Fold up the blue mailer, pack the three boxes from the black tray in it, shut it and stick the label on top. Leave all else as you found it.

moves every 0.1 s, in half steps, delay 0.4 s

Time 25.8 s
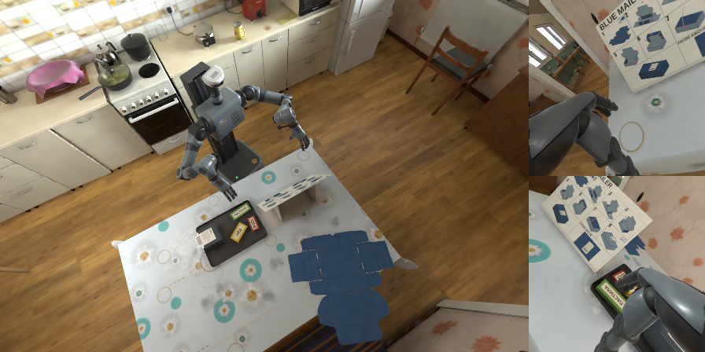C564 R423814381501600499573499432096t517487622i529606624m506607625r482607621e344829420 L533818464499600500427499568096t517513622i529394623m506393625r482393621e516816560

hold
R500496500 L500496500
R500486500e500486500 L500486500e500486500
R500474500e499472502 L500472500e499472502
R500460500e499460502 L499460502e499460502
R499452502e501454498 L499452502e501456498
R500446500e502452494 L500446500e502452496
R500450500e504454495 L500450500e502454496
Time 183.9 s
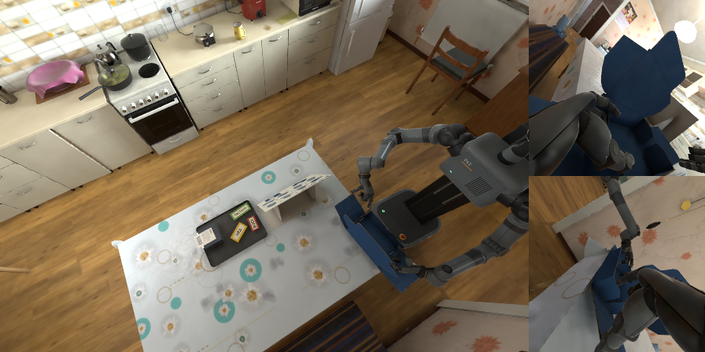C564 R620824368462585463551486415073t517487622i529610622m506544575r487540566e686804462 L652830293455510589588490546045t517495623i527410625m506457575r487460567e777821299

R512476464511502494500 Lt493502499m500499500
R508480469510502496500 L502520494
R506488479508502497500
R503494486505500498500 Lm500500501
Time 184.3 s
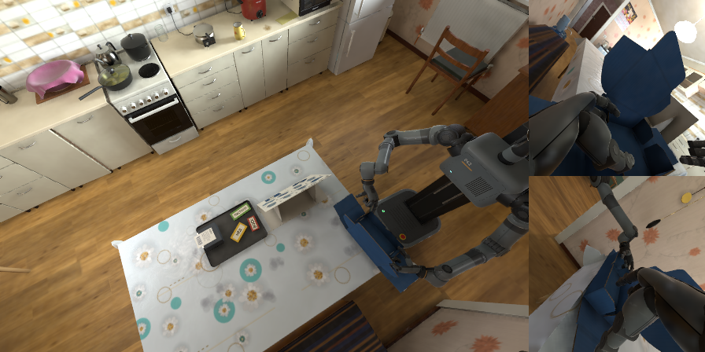C564 R625820358472591470551487415071t517487622i529606623m506544575r487540567e678802456 L652830293455510589588490546045t517495623i527410625m506456575r487460567e777821299

R501500492503500499500
hold
R496502498
R496502498 Lt492503499m500500501
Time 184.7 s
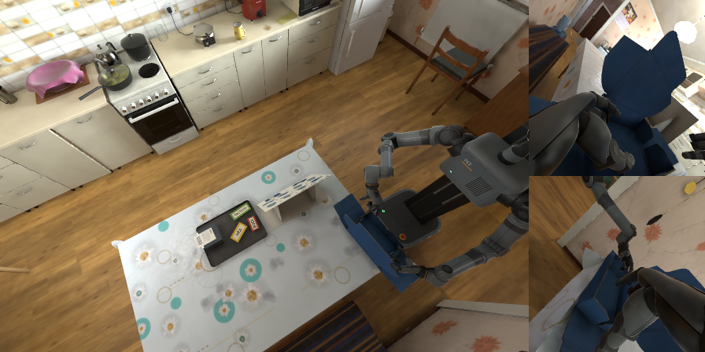C564 R627815352475594477549492413071t517487622i529605624m506544575r487540567e673799451 L652830293455510589588490546045t517495623i527411625m506456574r487460567e777821299

hold
Lm500500502
R498502499
hold
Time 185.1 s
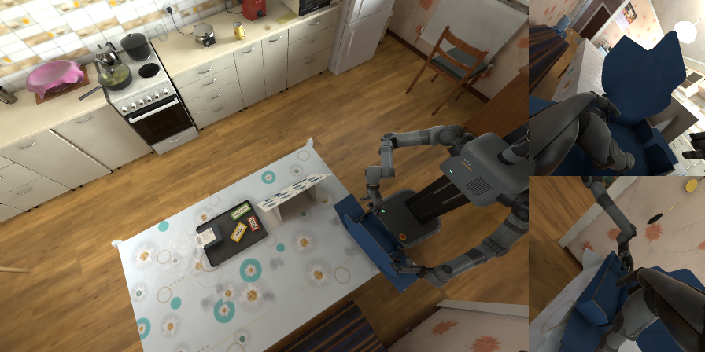C564 R628815352476594478549493413071t517487622i529605624m506544575r487540567e672799450 L652830293455510589588490546045t517495623i527411625m506456574r487460567e777821299

hold
hold
hold
hold
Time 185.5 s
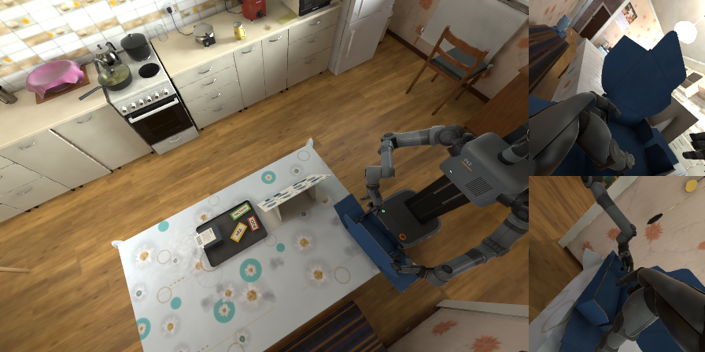C564 R628815352476594478549493413071t517487622i529605624m506544575r487540567e672799450 L652830293455510589588490546045t517495623i527411625m506456575r487460567e777821299

Lt492504499i500497499
Lm500501500
Lm500500499
hold
R499502497
Lm500500501
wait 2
Li500495500
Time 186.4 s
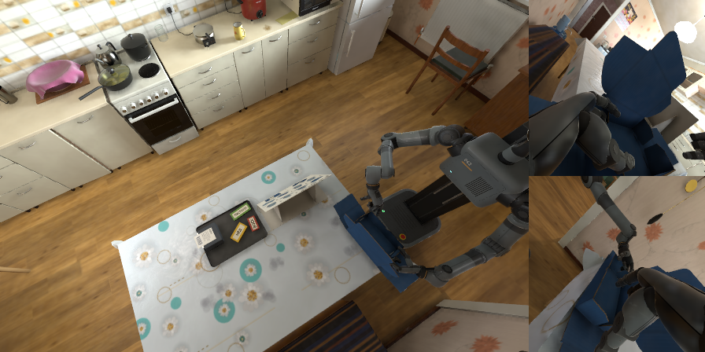C564 R628815352476594478549493413071t517487622i529605624m506544575r487540567e672799450 L652830293455510589588490546046t517496624i527412625m506456574r487460567e777821299

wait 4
Lt492502498
hold
hold
Li500497499
Lt492503499
hold
Lt492502499
hold
hold
hold
Li500495499
Lm500499501
hold
R497502497
Lm500500501
hold
hold
hold
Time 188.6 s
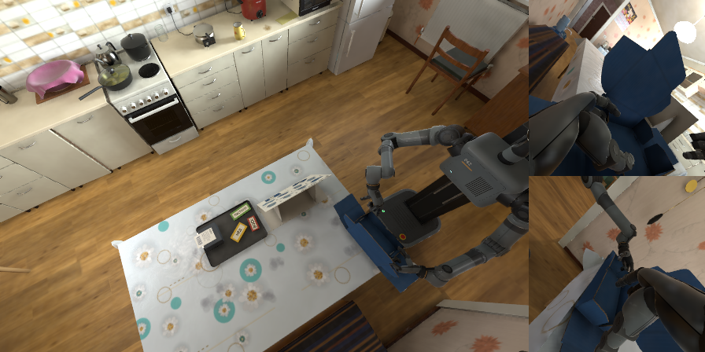C564 R628815352475594478549493413071t517487622i529605624m506544575r487540567e672799451 L652830293455510589588490546045t517495623i527411625m506456575r487460567e777821299

Li500496500
hold
hold
hold
Lm500501500
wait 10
Li500497499
Lt492501499
hold
Lm500499500
hold
hold
hold
hold
hold
Li501496500
Lt491502499m500501501
hold
hold
hold
hold
hold
hold
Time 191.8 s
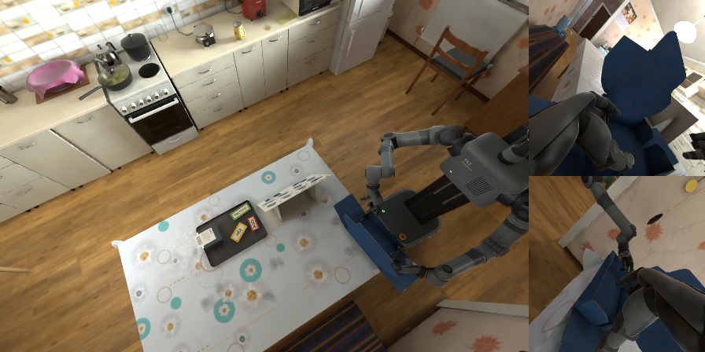C564 R628815352476594478549493413071t517487622i529605624m506544575r487540567e672799450 L652830293455510589588490546045t517495623i527411625m506456575r487460567e777821299

Lt491502500
hold
hold
Lt492502499
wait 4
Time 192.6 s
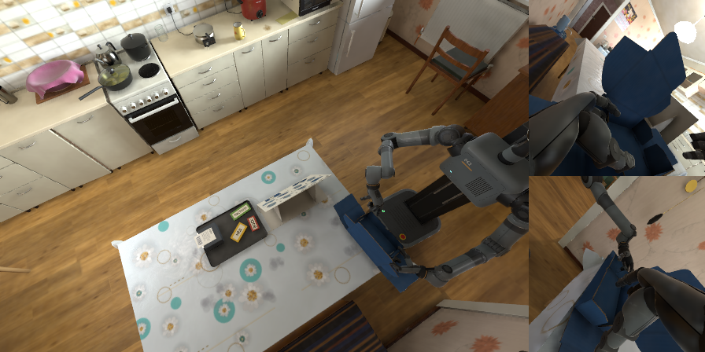C564 R628815352476594478549493413071t517487622i529605624m506544575r487540567e672799450 L652830293455510589588490546046t517496624i527411625m506456575r487460567e777821299

Lt491502498m500499500
hold
hold
Lt491503498
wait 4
R497506503498500506500t500509502i499491501 Lm500501500
R498510510495500511500t500515502i498485501 L502522496
R499518523491500518500i499486500 L502524496
R500524532487500527500i499495500 L502526496m500500501
R498528538485502531500i499496500
R497530540485502533500t500503498 L504528495t491502498
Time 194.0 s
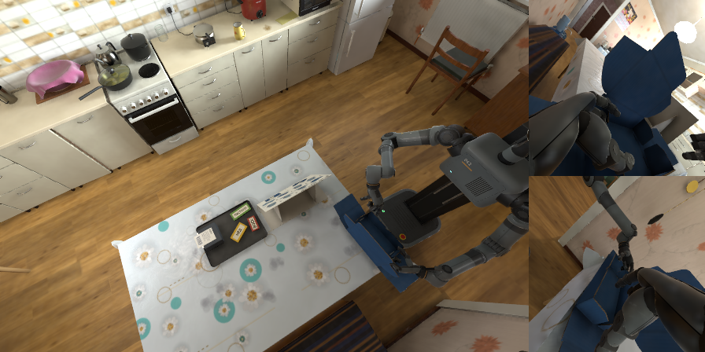C564 R628815353473593477550493413064t517491623i528599625m506544575r487540567e673799451 L652830293455510589588490546045t517495623i527411625m506456574r487460567e777821299

R498532538484500534500t500498500i499493500m500500499r500500499
R498532538484500534500t500499500i500499500m500501500e586518543
R497532540484502534500t500501500i500498500 Lt491502499
R497532540485502533500t500509500i499495500m500500499r500500499 Lt491501499i501495499
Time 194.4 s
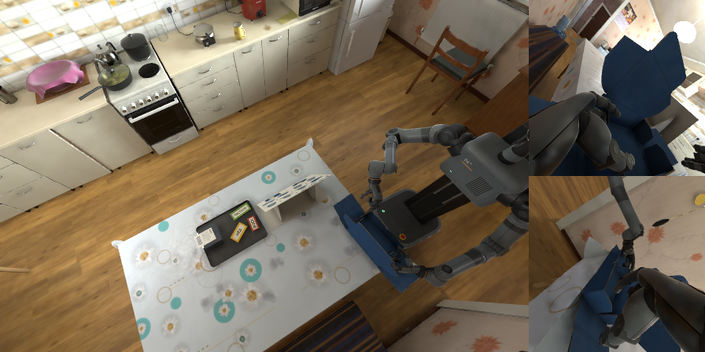C564 R627819359457585470550494414047t517503624i527590625m506544575r487541567e683803461 L652830293455510589588490546045t517496623i527411625m506456575r487460567e777821299

R498534538485502533500t500502500i500501500m500499500r500500501 Lt490501499
R494534536484500534500t500500499r500500501 Lt490502499i501494499
R486538535484500534500t500498500m500500501
R478544534485502533500i500502500e539498511 Lt489503499
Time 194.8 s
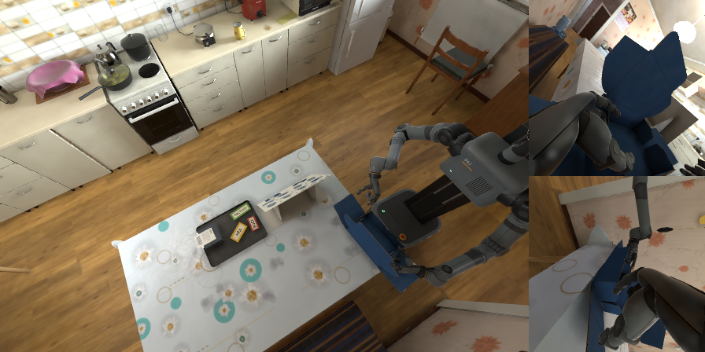C564 R627825369435564459551497414044t517504624i527585625m506544575r487541566e701806471 L652831293455510589588490546044t518494623i527412625m506456575r487460567e777821299

R466552530485502531500e527512492
R457550521489502528500 Li501494499
R455536504492500519500
R460522488495498511500 Lt488503498
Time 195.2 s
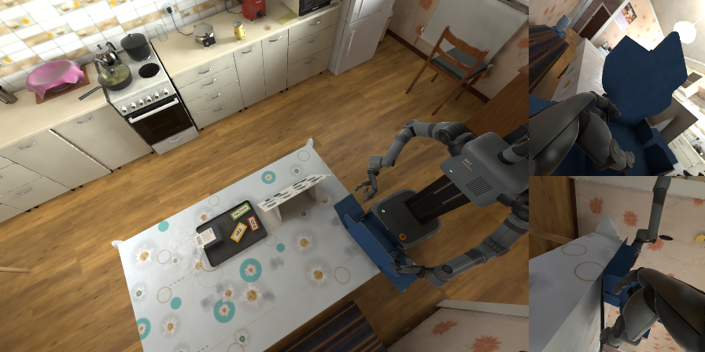C564 R625831378421540453551499414043t517506624i527586625m506544575r487541567e715805477 L653831293455510589588490546043t518494623i527411625m506456575r487460567e777821299

R463514481
R467508480 L503522497i500498500
R476504484 Lt487503498i500499500
R486504488
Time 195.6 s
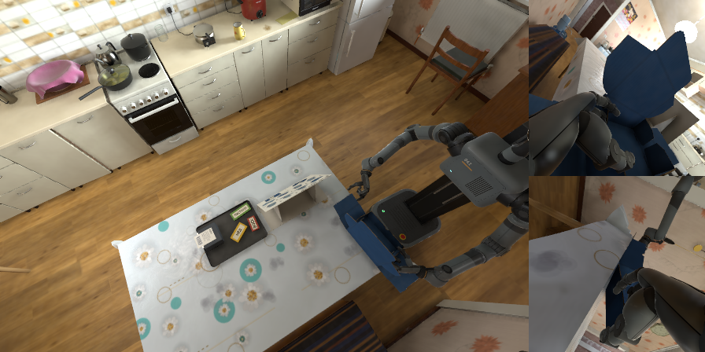C564 R616839381416522451550501413043t517506624i527587625m506544575r487541567e719809472 L652831292455510589588489546045t519494623i528408624m506456575r487460567e777820299

R492504493 Lt486503498i500499500
Li500501500
hold
hold
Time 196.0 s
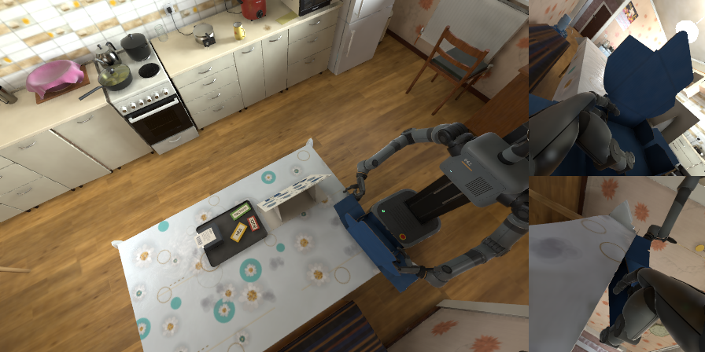C564 R610841378415521451550501414043t517506624i527587625m506544575r487541567e713812467 L652831292455510589588489546045t519494623i528408625m506456575r487460567e777820299

R502496496501500498500 Lt485503498
R505490493504500495500t500498500i500502500 L503522497
R504482491507498488500 L502522496t485502498i500499500
R499474491510496480500t500496500i500504500 Lt485502498
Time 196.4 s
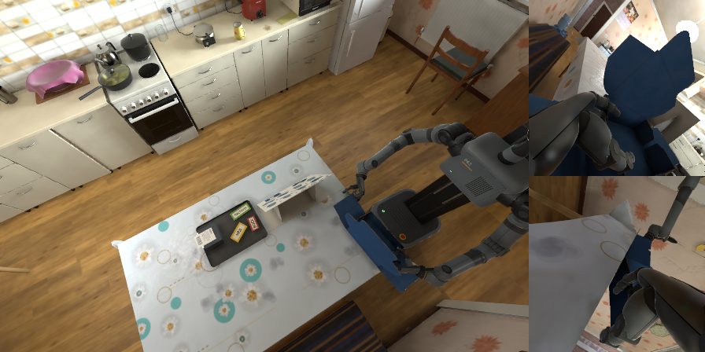C564 R610841377416521451551501414043t517506624i527587625m506544575r487541567e712812467 L652831292455510589588488546044t519494623i527410625m506456575r487460567e777820299

R496472490515492474500 L502522496t485502498
R494472487517492468500t500496500i500504500e435458521 Lm500499501
R493472484516492466500t500495500i500505500e435460512
R494470483514494465500i500505500
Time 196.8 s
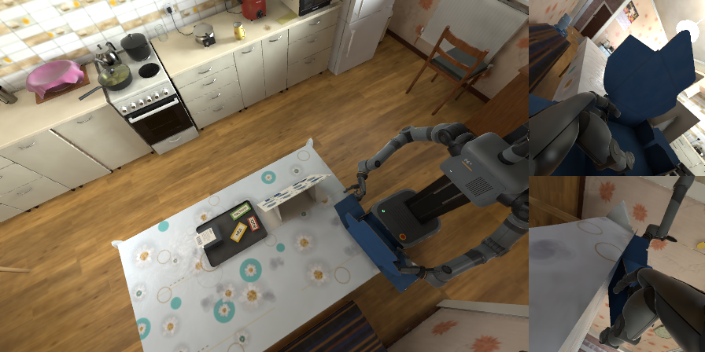C564 R611839377417526451551501414045t517504624i527588625m506544575r487541567e710810470 L652831292455510589588488546044t518494623i527411625m506456575r487460567e777820298

R497472480514494465500t500494500i501509500
R502472475514496465500i501507499
R506472470512496464500t500494499i501510498
R508472464512496466500i501509497 Lm500501500
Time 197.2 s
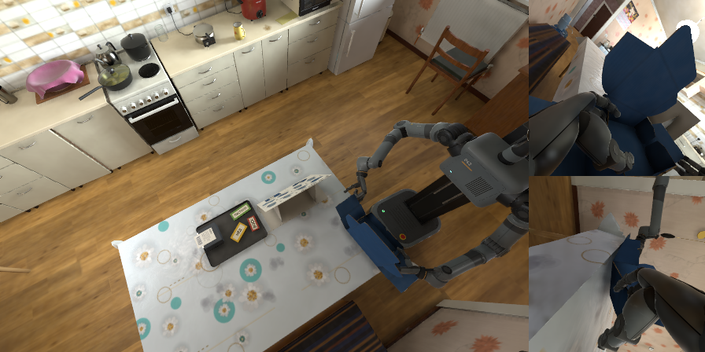C564 R611833374428549451556499417052t517499624i528592625m506544575r487541567e698802474 L652831292455510589588488546044t517494623i527411625m506456575r487460567e777820298

R510478459511496468500t500494498i501511496 Li500498500
R513484458510494470500i500503499
R515484458509494473500i500501500
R514482460509496478500i500499501
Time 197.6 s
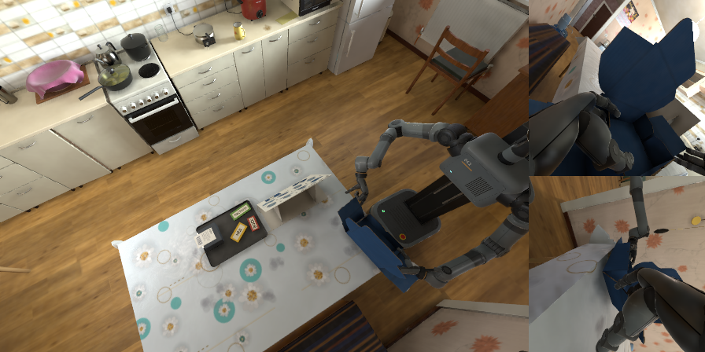C564 R613826369447572455558492419064t516492623i529602625m506544575r487541567e686796472 L652831291455510589588488546044t517494623i527411625m506456576r487460567e776820298

R512476464509498484500 Lt486504498
R511468468509498489500
R512468470511498489500
R509472473510498491500 Lt486505497m500500499
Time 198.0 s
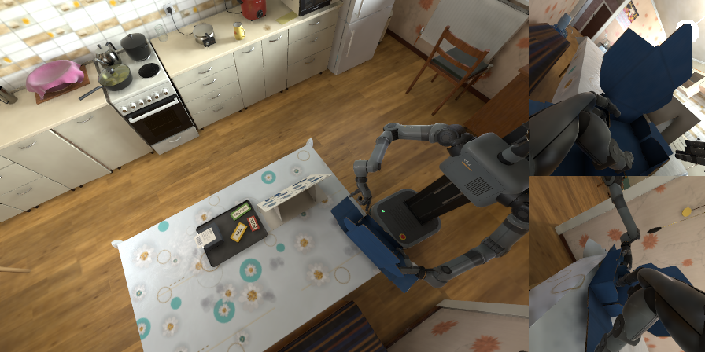C564 R617823361465584459558485420071t516487622i529607623m506544575r487541567e676793464 L651831292455510589588488546043t517493623i527410625m506456575r487460567e776820298

R506482479507498494500
R504488484503500497500 Li500499499
R501494492503500499500 Lt486504498
Lm500500501
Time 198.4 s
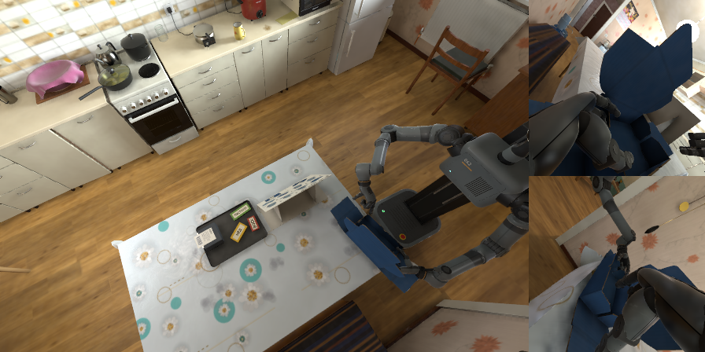C564 R620816354474590465558486420070t516487622i529604624m506544575r487541567e669791458 L652831292455510589588488546043t517493623i527410625m506456575r487460567e776820298

hold
hold
R499502497 Lt486505497i500498500
Lm500500501
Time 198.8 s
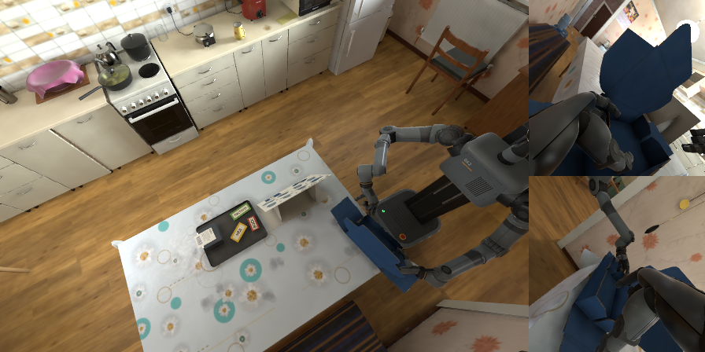C564 R621813352476591468558487420070t516487622i529604624m506544575r487541567e667789455 L652831292455510589588488546042t517493623i527411625m506456574r487460567e776820298

hold
hold
Lt486506498m500500502
hold
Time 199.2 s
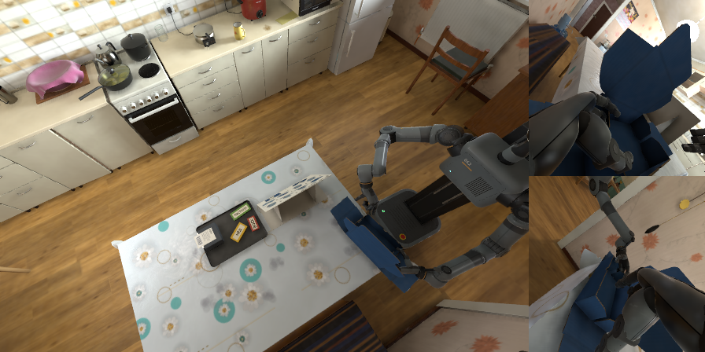C564 R621813352476591468558487420070t516487622i529604624m506544575r487541567e667789455 L652831292455510589588488546043t517493622i527411625m506456574r487460567e776820298

Lt486507498i500499501
Lt486507497
hold
Lt486507497
hold
Lt486508497i500499499
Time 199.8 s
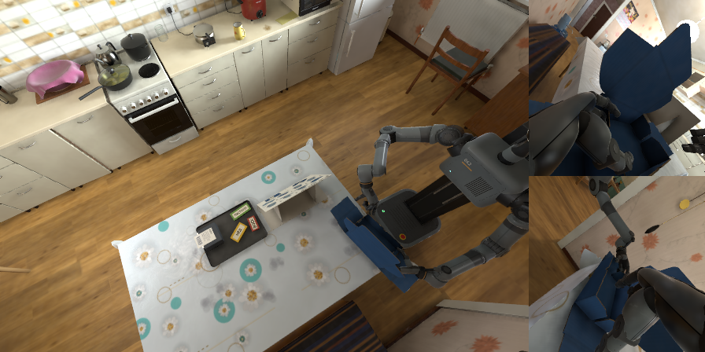C564 R621814352475591468558487420070t516487622i529604624m506544575r487541567e667789455 L652831292455510589588488546043t517493622i527410625m506457575r487460567e776820298

hold
Lt486508497i500499499
Lt486508497m500499500
Lt486508497
Lt486508497
Lt486508497
Lt486508496
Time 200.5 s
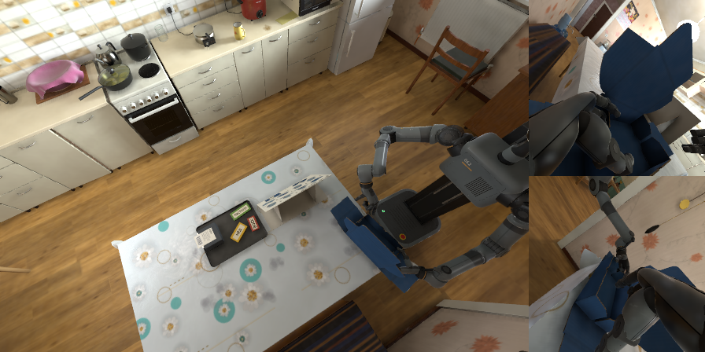C564 R621814352475591468558487420070t516487622i529604624m506544575r487541567e667789455 L651831292455510589588488546045t517495622i527411625m506457575r487460567e776820298

Lt486508496
Li500498500
Lt486508497m500500502
Lt486507497
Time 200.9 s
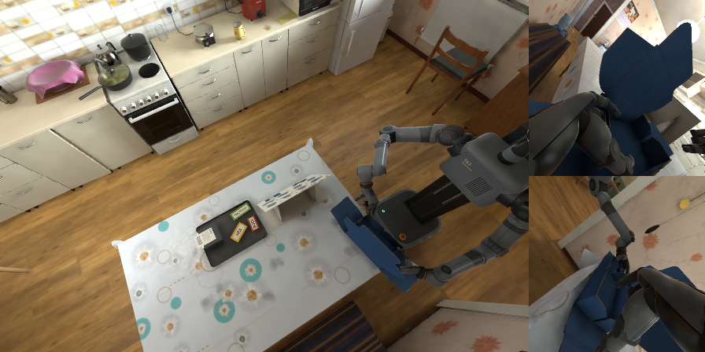C564 R621814352475591468558487420070t516487622i529604624m506544575r487541567e667789455 L651831292455510589588488546047t517497622i527411625m506456574r487460567e776820298

hold
Lt486507497
Lt486506497
Lt486507497
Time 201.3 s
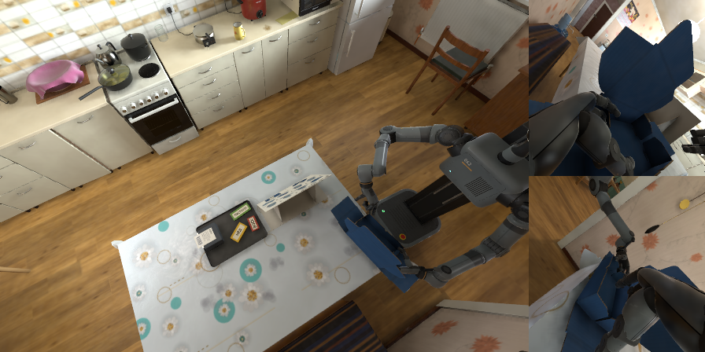C564 R621814352475591468558487420070t516487622i529604624m506544575r487541567e667789455 L651831292455510589588488546050t517500621i527410625m506456575r487460567e776820298

Lt486504497
Lt485505497m500501499
Lt485503497m500500499
Lt485504497
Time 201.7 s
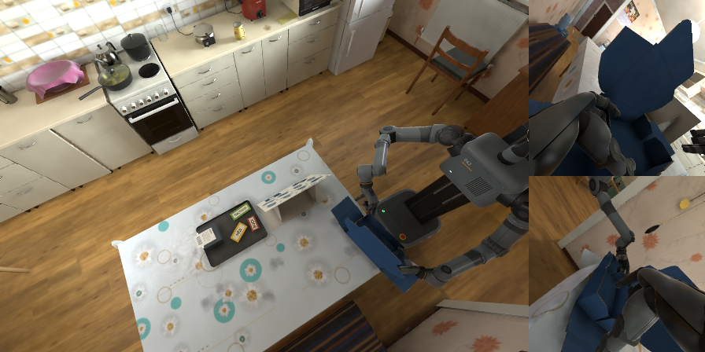C564 R621813352475591468558487420070t516487622i529604624m506544575r487541567e667789455 L651831292455510589588488546052t517502621i527410625m506456575r487460567e776820298

Lt485503497
Lt485504496
Lt485503497i500499500
Lt484504497i500500501
Lt484503497i500501500
hold
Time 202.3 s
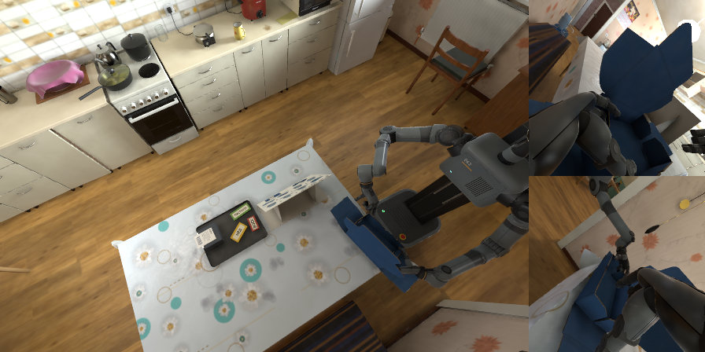C564 R621813352475591468558487420070t516487622i529604624m506544575r487541567e667789455 L652831292455510589588487546054t517504621i527410625m506456575r487460567e776820298

Li500500499
hold
Li500498500
hold
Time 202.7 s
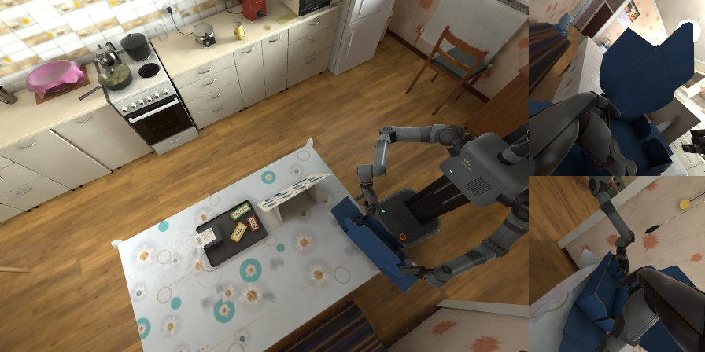C564 R621813352475591468558487420070t516487622i529604624m506544575r487541567e667789455 L652831292455510589588487546054t517504621i527411625m506456575r487460567e776820298

Li500498500
Li500498500
hold
hold
Lr500501500
hold
hold
Lt484503497
Lt484502497
Lt484503497
Lt484502497
Lt484503496i500499499r500499500
Lt484502497
Lt484503497r500499501
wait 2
Lt484502497
Lt484503496i500498500
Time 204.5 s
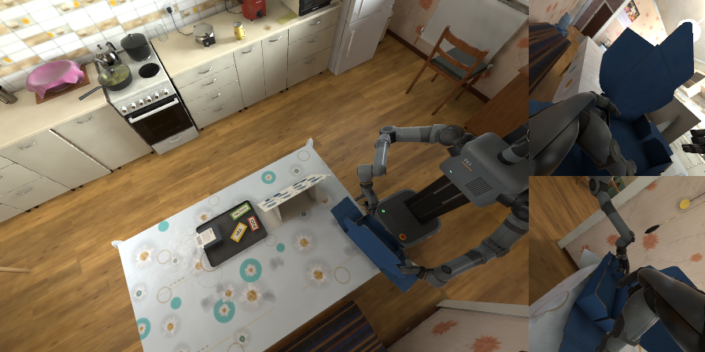C564 R621813352475591468558487420070t516487622i529604624m506544575r487541567e667789455 L652831292455510589588487546054t517504621i527411624m506456575r487460566e776820298

Lt484502497
Lt484503497
Lr500501501
Li500499501
Lt484502497
Lt484503497
Lt484502497
Lt484503497
Lt484502497
Li500500499
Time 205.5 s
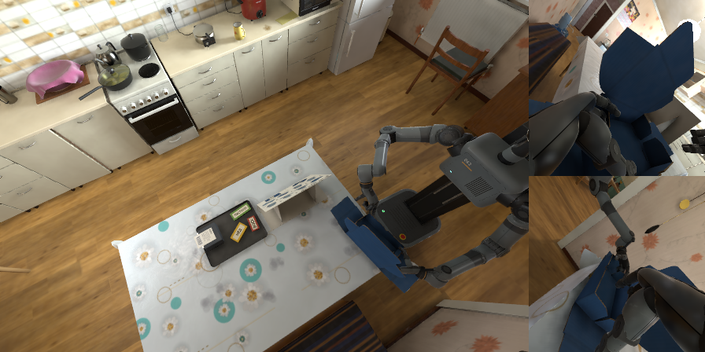C564 R621813352475591468558487420070t516487622i529604624m506544575r487541567e667789455 L652831292455510589588487546055t517504621i527410626m506456575r487460567e777820298

hold
Lr500499500
hold
hold
hold
hold
hold
hold
Li500498500
hold
Lr500501500
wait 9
Lr500499500
hold
hold
hold
hold
hold
hold
Lr500501501
hold
hold
hold
hold
hold
hold
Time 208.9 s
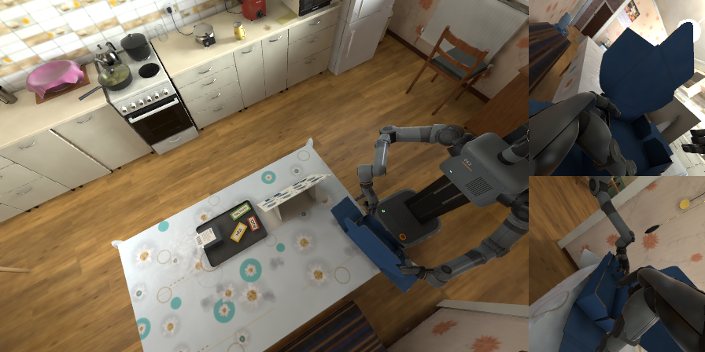C564 R621813352475591468558487420070t516487622i529604624m506544575r487541567e667789455 L652831292455510589588487546055t517504621i527410625m506456575r487460566e777820298

hold
Li500499500
Lr500499501
hold
hold
hold
Li500500499
Li500500499
Li500499500
hold
Lr500501500
hold
hold
hold
hold
Lr500500499
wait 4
R497512507497500503500t500512502i499495501 L504522502r500500501
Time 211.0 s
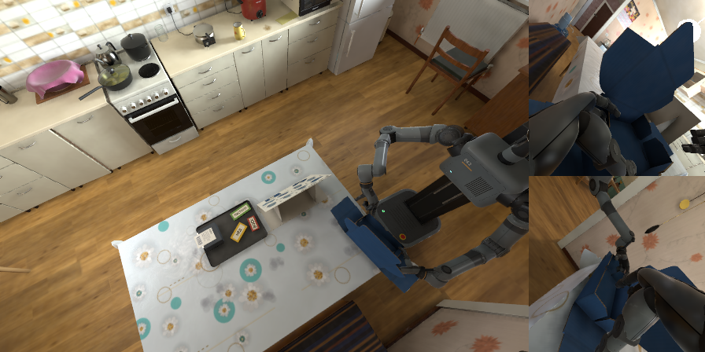C564 R621813352475591468558487420070t516487622i529604624m506544575r487541567e667789455 L652831292455510589588487546054t517505621i527411625m506456575r487460566e777820298

R497522518494500510500t500517502i499490501 L501522503
R496536537490502520500t500516501i499490500 L500522504
R495548550485502526500t500505500i499492499 L499522508
R494558558484502530500t501501500 L496522509i500498500
R493560560483504532500t501507500i500497500m500500499r500500499 L496522509
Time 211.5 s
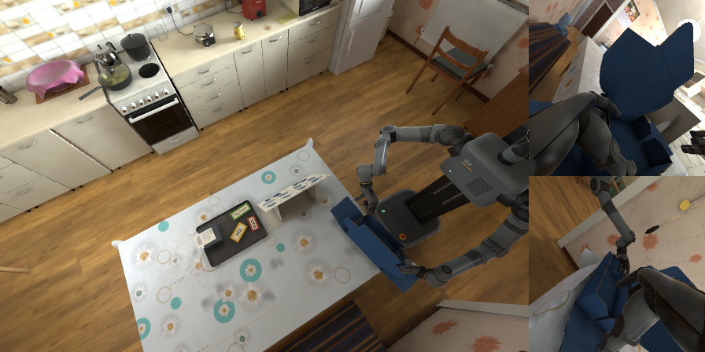C564 R621815353474590466558487420062t516493623i528599626m506544575r487541567e667789456 L652831292455510589588487546055t517505621i527411625m506456575r487460566e777820298

R492556553482504534500t500503500i500499500m500500499r500499500 L496522509
R491548544482504534500t500502500i500498500 L496520509t484501497
R492536529482502534500t500507500i499491500m500500498r500500498 L497520507
R492528520482502534500t500499500i500499500m500500501r500501500 Li500501500
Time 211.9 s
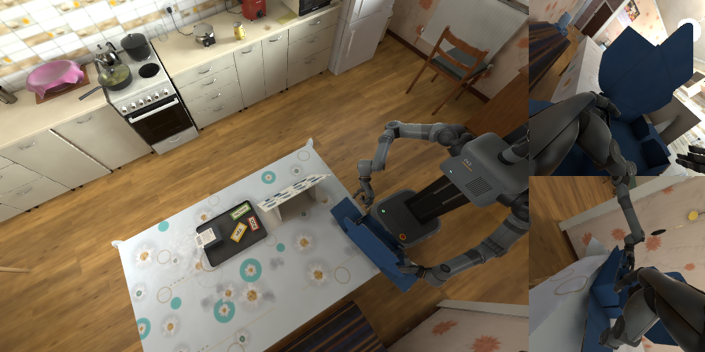C564 R619825364456579458559490420047t517503624i527590625m506544575r487541567e679793468 L650831293455510589588487546056t516506621i527410625m506456575r487460567e776820298

R492524514483504532500t500504500i500496500m500499500r500500499 L501520503
R493524512483504532500t499495500i500503500m500500501r500500501
R491524511482504534500t500496500 Lt485499498i500501500
R490524513482504534500t500496500
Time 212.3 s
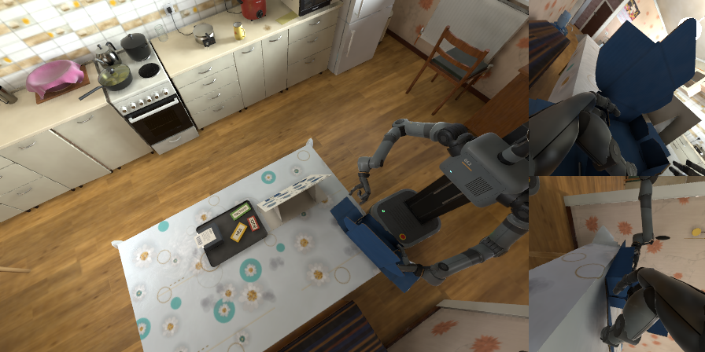C564 R617833373437559449560494420037t517510624i527584625m506544573r487540566e695799475 L649831295455510589588487546058t516507620i528409625m506456575r487460567e775821298

R493522512483502532500 Lt485498498
R492520510484502530500
R493516506488502523500
R494512504494502515500 Li500501500
